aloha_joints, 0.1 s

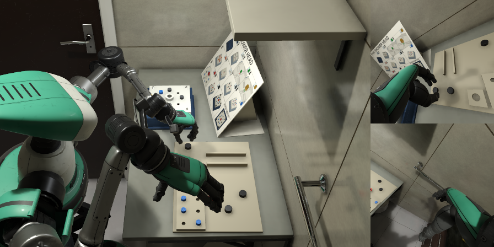R joints 137 52 -64 87 -91 116 -145, 439 -272 485, 0 0 -100, 100 0 0, 96, tips 15 -12 123, 21 106 124, 4 106 125, -13 107 122, -28 104 102. L joints 94 73 -79 137 55 -96 88, 445 251 114, 2 2 -100, -88 -47 -2, 24, tips 15 -27 124, 24 -67 125, 6 -66 125, -10 -40 66, -21 -39 60. Torso joints 206. Base. Camera 427 -762 1154, 1 72 -69, 100 -1 1
[1.649, 1.275, -1.377, 2.391, 0.956, -1.673, 1.538, 0.25, 0.015, -0.027, 0.124, 0.024, -0.067, 0.125, 0.006, -0.066, 0.125, -0.010, -0.040, 0.066, -0.021, -0.039, 0.060, 2.387, 0.903, -1.123, 1.523, -1.591, 2.018, -2.526, 1.00, 0.015, -0.012, 0.123, 0.021, 0.106, 0.124, 0.004, 0.106, 0.125, -0.013, 0.107, 0.122, -0.028, 0.104, 0.102, 0.206, 0.000, 0.000, 0.000]

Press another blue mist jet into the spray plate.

[1.629, 1.210, -1.374, 2.396, 0.939, -1.611, 1.474, 0.25, 0.015, -0.027, 0.124, 0.024, -0.067, 0.125, 0.006, -0.066, 0.125, -0.010, -0.040, 0.065, -0.021, -0.039, 0.060, 2.386, 0.903, -1.123, 1.524, -1.591, 2.018, -2.525, 1.00, 0.015, -0.012, 0.123, 0.021, 0.106, 0.124, 0.004, 0.106, 0.125, -0.013, 0.107, 0.122, -0.028, 0.104, 0.102, 0.206, 0.000, 0.000, 0.000]
